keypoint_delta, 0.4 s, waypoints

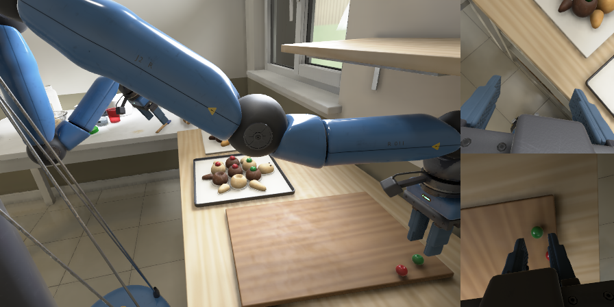R 355 388 374, 2 100 0, 15 0 -99, 30. L -311 286 972, 35 85 39, 74 0 -67, 94. Base. Camera 459, -3 43 90, 100 6 0

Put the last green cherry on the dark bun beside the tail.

R500529500501500495500500504 L500499500500501500500502499 B500501500
